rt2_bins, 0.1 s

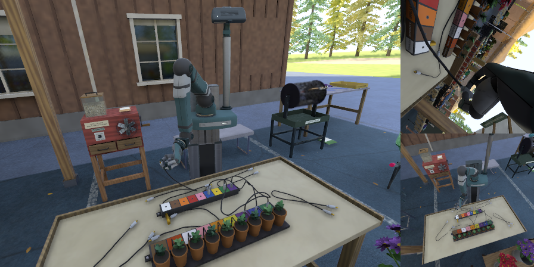R 479 -290 230, 34 -91 -25, 92 37 -9, 1, tips 18 34 106, 19 56 108, 6 46 62. Base. Camera 1317 -181 712, -93 10 -37, 13 99 -5

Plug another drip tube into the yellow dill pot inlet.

0 127 132 151 119 127 131 255 128 128 128 128 128 128 128 128 128 128 128 128
